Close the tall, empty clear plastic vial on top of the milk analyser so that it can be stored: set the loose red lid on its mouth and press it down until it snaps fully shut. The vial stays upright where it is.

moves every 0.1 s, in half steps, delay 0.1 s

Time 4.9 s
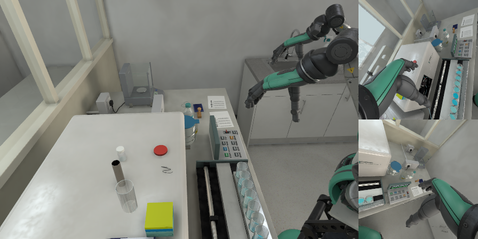C537 R606598466500600500429500570096t515488623i521606624m504606625r487607622l472604602e686608450 L560588373500600500570500429096t515512623i521394624m504394625r487393622l472396602e613610332

hold
Lm500502500
Li498500500m500519499r500511501l500502501
Li496500500m500544485r500542494l502524507
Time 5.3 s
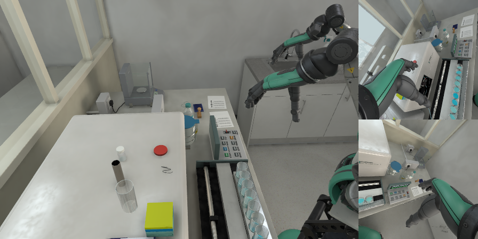C537 R606598466500600500429500570096t515488623i521606624m504606625r487607622l472604602e686608450 L560588373500600500570500429096t515512623i521394624m504395625r487393622l472396602e613610332

Li495500500m502556462r502564467l506554496
Lm502542456r503552448l507562468
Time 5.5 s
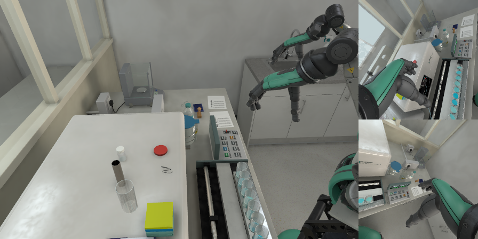C537 R606598466500600500429500570096t515488623i521606624m504606625r487607622l472604602e686608450 L560588373500600500570500429086t515512623i518395624m504426618r487421620l473410608e613610332

Li498500500m502519468r502523454l504539454
Lr501504475l502512462
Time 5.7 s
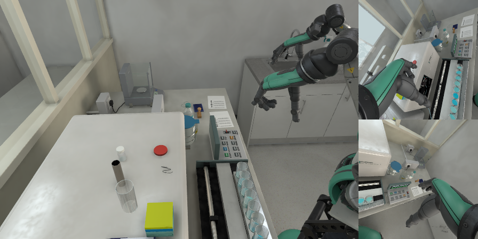C537 R606598466500600500429500570096t515488623i521606624m504606625r487607622l472604602e686608450 L560588373500600500570500429072t515512623i516396624m506455586r490460582l478458588e613610332

Lm500501493
Lm500500495r500501497
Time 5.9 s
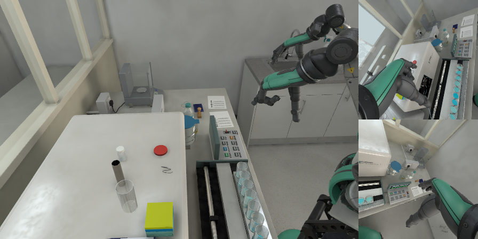C537 R606598466500600500429500570096t515488623i521606624m504606625r487607622l472604602e686608450 L560588373500600500570500429071t515512623i516395624m506456579r490460569l478461563e613610332

R502494499e500496500 L502494499r500500498l500500498
R502482499e499486503 L502482499e497486499
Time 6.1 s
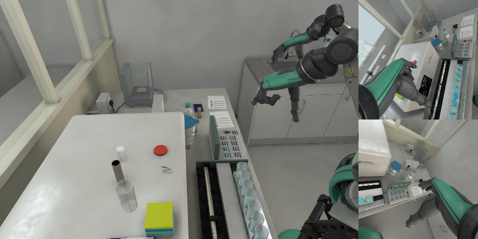C537 R606598466500600500429500570096t515488623i521606624m504606625r487607622l472604602e686608450 L560588373500600500570500429072t515512623i516395624m506456575r490460567l479461561e613610332

R502466499e497472503 L504468499e494472496
R501454497e492464496 L502454499e495460498
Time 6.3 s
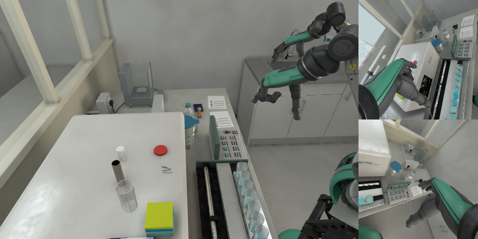C537 R606595466500600500429500570096t515488623i521606624m504606625r487607622l472604602e685607450 L560586373500600501570500429072t515512623i516395624m506456574r490460566l478461560e612609332

R499446498e473470474 L501446497e496452508
R498446501e462476461 L500446500e499450509
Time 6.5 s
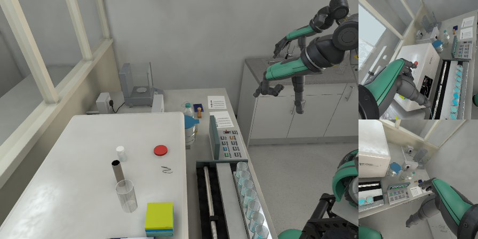C537 R607590466500600500429500570096t515488623i521606624m504606625r487607622l472604602e685603449 L561580373500600501571500429072t515512623i516395624m506456574r490460566l478461560e612605332

R498450501e478470474 L498452501e499452503
R496454501e495460491 L496456501e499456498
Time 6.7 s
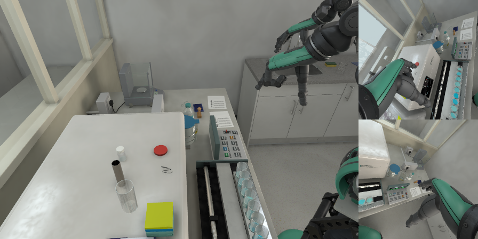C537 R607584466500600500429500570096t515488623i521606624m504606625r487607622l472604602e680600445 L561574373500600500571500429072t515512623i516395624m506456574r490460566l478461560e612599333

R497454503e499458496 L499454503e499456498
R499454503e499458496 L501454502e497456499
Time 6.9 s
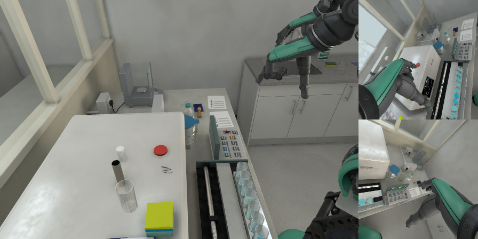C537 R606581465500600501429499570096t515488623i521606624m504606625r487607622l472604602e680596444 L560571373500600500570500429072t515512623i516395624m506456574r490460566l478461560e612594334

R499456503e500456500 L501456502e497458497
R496460501e506452511 L499462503e496462491
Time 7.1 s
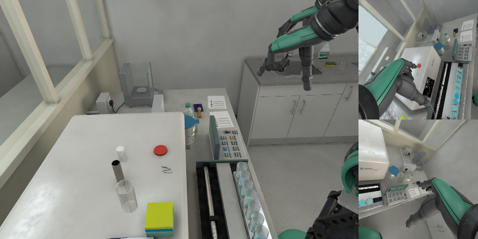C537 R606574466499600500429499570096t515488623i521606624m504606625r487607622l472604602e679591443 L560565373500600500571500429072t515512623i516395624m506456574r490460566l478461560e611589334

R496470501e526446541 L498472501e496470482
R498484501e522466535 L498486501e495484487
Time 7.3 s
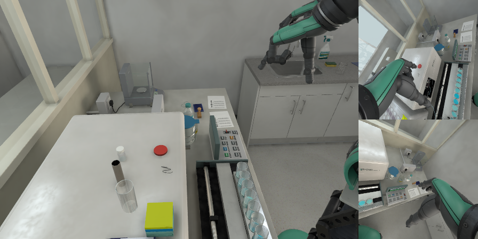C537 R606570466500600500429500570096t515488623i521606624m504606625r487607622l472604602e680586444 L560561373500600500571500429072t515512623i516395624m506456574r490460566l478461560e611585333

R501496502
hold
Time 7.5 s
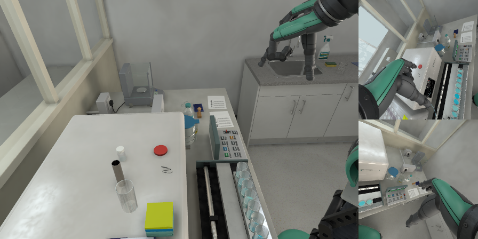C537 R606569466500600500429500570096t515488623i521606624m504606625r487607622l472604602e683581449 L560560373500600500571500429072t515512623i516395624m506456574r490460566l478461560e610582331

hold
hold
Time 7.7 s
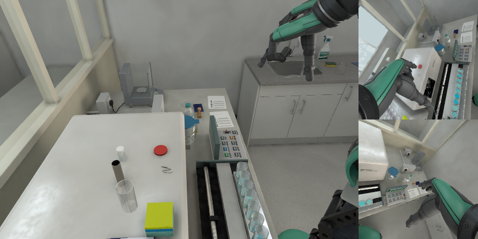C537 R606570466500600500429500570096t515488623i521606624m504606625r487607622l472604602e683582449 L560560373500600500571500429072t515512623i516395624m506456574r490460566l478461560e610583331

L483514513498502505500t500499500i500501500
L465532526493506509500t500494502i499506502
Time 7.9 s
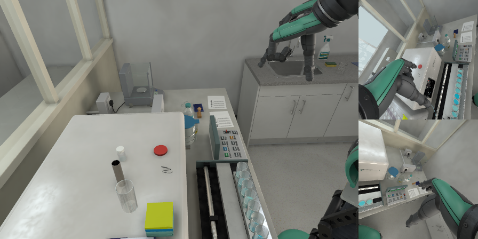C537 R606570466500600500429500570096t515488623i521606624m504606625r487607622l472604602e683582449 L560560373500600500570501429072t515512623i516395624m506456574r490460566l478461560e610583331

L446550539490508514500t500489501i500511501
L433562549489508517500t500485501i500515501
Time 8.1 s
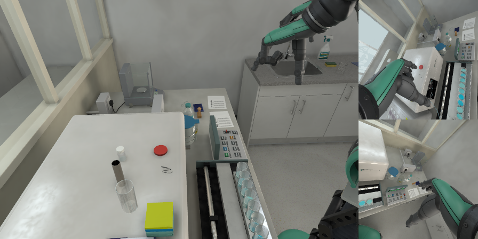C537 R606569466500600500429500570096t515488623i521606624m504606625r487607622l472604602e683582449 L555564377495600497569501427067t515509624i515398625m506456574r490460566l478461560e609584331

L427568551487508518500t500488502i500511502m500500499r500500499l501500499
L429566550488510519500t500501500i500499500m501500500r500499500l501500500
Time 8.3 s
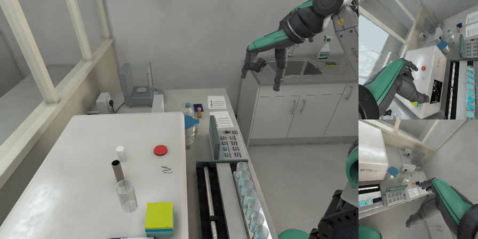C537 R606569466500600500429500570096t515488623i521606624m504606625r487607622l472604602e683582449 L549570381490599494567502426055t515501625i515406626m506456574r490460566l478461560e606587329

L431566549488510519500t500499499i500501499m501500500
L433566549488510519500t500502499i500499499m500500501r500500501
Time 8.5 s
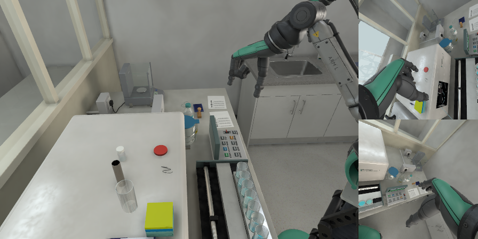C537 R606569466500600500429500570096t515488623i521606624m504606625r487607622l472604602e683582449 L541577386484598490564503423049t515497626i515409627m506456574r490460565l479461559e603589329

L433568549488510519500t500499499i500502499
L433568549488510519500t500494500i500507500m499500500
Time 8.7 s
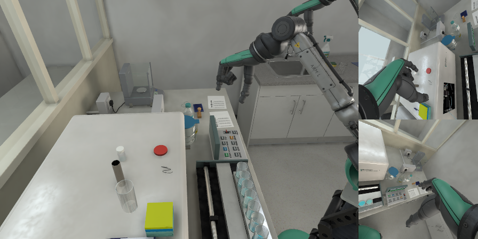C537 R606569466500600500429500570096t515488623i521606624m504606625r487607622l472604602e683582449 L532586393475596485560503420050t515498625i515409625m507456574r490460566l479461560e600591330

L430570548488508519500t501478499i501523499m500500497r500500497l500500498
L430570548489508521500t500497500i500502500m500500499r500500499l500500499
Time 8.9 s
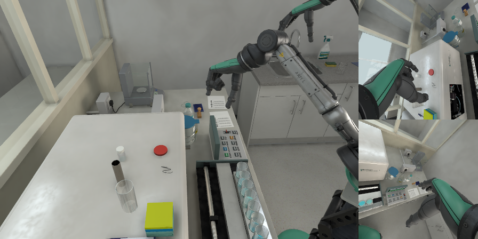C537 R606569466500600500429500570096t515488623i521606624m504606625r487607622l472604602e683582449 L524593398468593481557503418045t515495624i515414625m506456574r490460566l479461560e597593332

L430570548489510521500t500504500i500493500m500500501
L430570546488510519500t499511500i499487500m500500502r500500501l500500501
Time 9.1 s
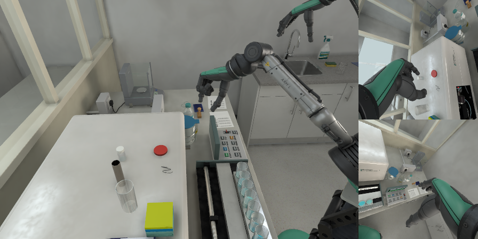C537 R606569466500600500429500570096t515488623i521606624m504606625r487607622l472604602e683582449 L516601403460589478555504416033t516487625i516421626m506456573r490460565l479461559e595595334

L431572545488510519500m500500501r500500501
L433574542488510519500
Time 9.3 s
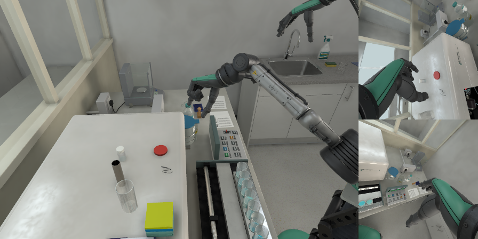C537 R606569466500600500429500570096t515488623i521606624m504606625r487607622l472604602e683582449 L508608407454585476551503414045t515495625i515412625m506456574r490460565l479461559e592596337

L432574541488510519500
L432574541488510519500
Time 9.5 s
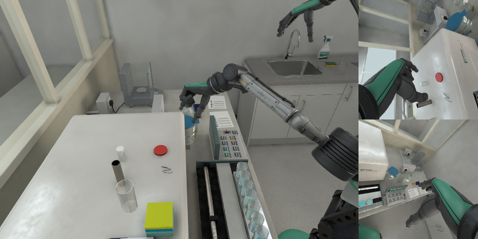C537 R606569466500600500429500570096t515488623i521606624m504606625r487607622l472604602e683582449 L503614411449582474549503413046t515496624i515411625m506456574r490460566l479461560e589598341

L431578539489510521500
L434578533489510521500
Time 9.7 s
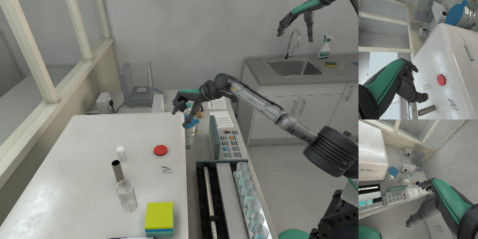C537 R606569466500600500429500570096t515488623i521606624m504606625r487607622l472604602e683582449 L493624416441575472545502411047t515496624i515411625m506456574r490460566l479461560e587600345

L446570522491508516500
L458556514492506514500
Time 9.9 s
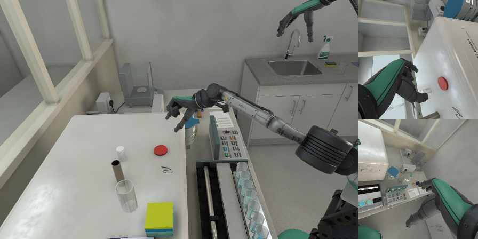C537 R606569466500600500429500570096t515488623i521606624m504606625r487607622l472604602e683582449 L486633419435570471542501409047t515496624i515411625m506456574r490460566l479461560e584603350

L472540506495504510500
L485526499496504508500
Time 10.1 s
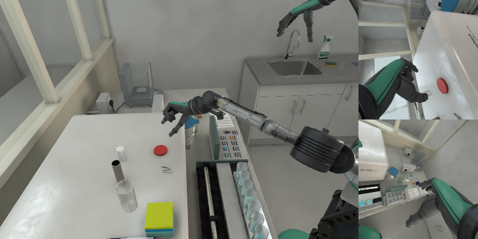C537 R606569466500600500429500570096t515488623i521606624m504606625r487607622l472604602e683582449 L482638421431566470540500408047t515496624i515411625m506456574r490460566l479461560e583605352

L495510498
L499502498
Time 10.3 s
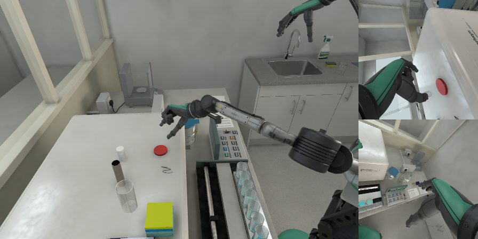C537 R606569466500600500429500570096t515488623i521606624m504606625r487607622l472604602e683582449 L481641420430564470539500408047t515496624i515411625m506456574r490460566l479461560e582606353

hold
hold
hold
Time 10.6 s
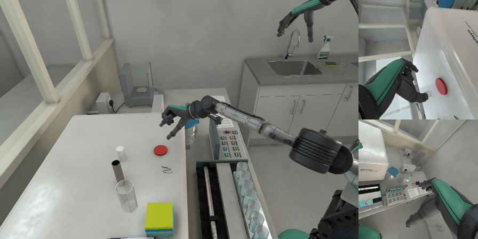C537 R606569466500600500429500570096t515488623i521606624m504606625r487607622l472604602e683582449 L481641420429564470539500408047t515496624i515411625m506456574r490460566l479461560e582607353

L491510486500498500500t500499500i500501500
L483520472t500491500i500509500m500500499r500500499l500500499
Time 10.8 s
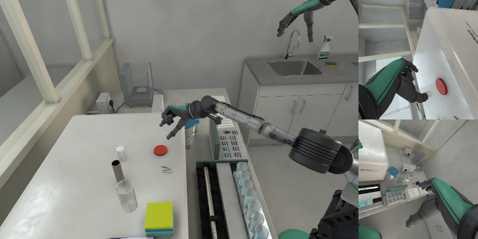C537 R606569466500600500429500570096t515488623i521606624m504606625r487607622l472604602e683582449 L481641420429564470539500408047t515496624i515411625m506456574r490460566l479461560e582607353

L480532465500496500500t500498500i500502500m500500499r500499500l501500500
L483540466t500493500i500507500
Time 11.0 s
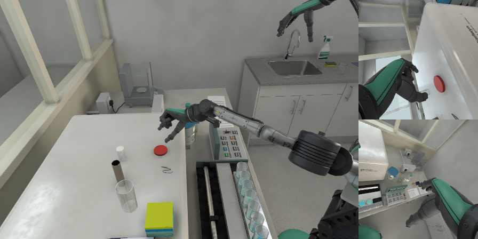C537 R606569466500600500429500570096t515488623i521606624m504606625r487607622l472604602e683582449 L478643417430564469540500408040t515492624i515416625m506456574r490460565l479461559e581608352

L489548476500498500500t500502500i500497500m500500501r500500501l500500501
L494552489500496500500m500500501
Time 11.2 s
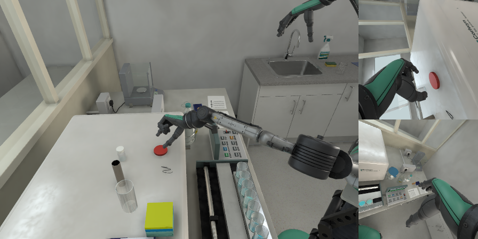C537 R606569466500600500429500570096t515488623i521606624m504606625r487607622l472604602e683582449 L477648413430564468541500409038t515490624i515417625m506456574r490459566l479461560e581609350

L499546498
L501534502
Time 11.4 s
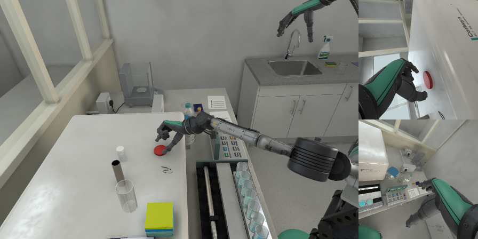C537 R606569466500600500429500570096t515488623i521606624m504606625r487607622l472604602e683582449 L476654412431564467542500409041t515492625i515415625m506456574r490460566l479461560e580611350

L500520500
L502514499
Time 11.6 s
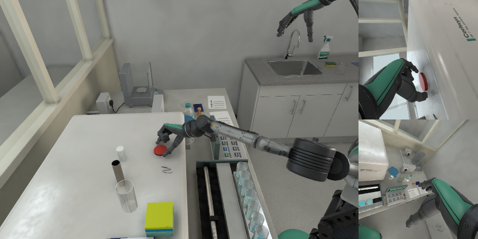C537 R606569466500600500429500570096t515488623i521606624m504606625r487607622l472604602e683582449 L476657413431564467543500409042t515493624i515414625m506456574r490460566l479461560e580612350

hold
hold
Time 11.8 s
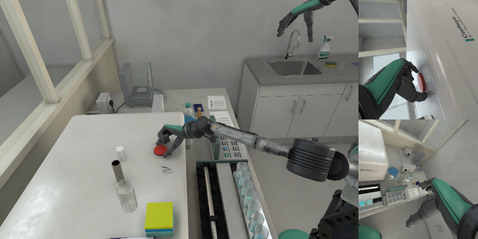C537 R606569466500600500429500570096t515488623i521606624m504606625r487607622l472604602e683582449 L476658413430564467543500409042t514493624i514414625m506456574r490460566l479461560e579612350

Li501500500
Lt502500500
Lt502498500i501503500
Lt501496500i501505500
hold
